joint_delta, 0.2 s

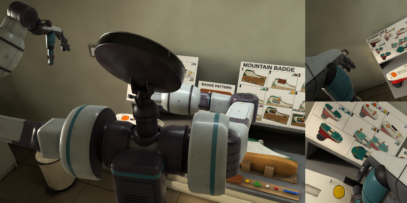R joints 80 14 -86 104 32 -100 101, 634 147 239, 7 3 -100, 96 -27 6, 2, tips 24 42 133, 27 72 136, 9 56 79. L joints -3 90 57 114 93 -97 24, 454 521 681, 0 0 -100, -100 0 0, 119, tips 21 14 152, 30 -130 154, 6 -130 154. Torso joints 557. Base. Camera -634 -244 1216, 79 26 -56, 24 -97 -10

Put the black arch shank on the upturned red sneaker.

R500430491447488491503498t501506498i501494497m500500500 L500499500501500501501500 B500500500
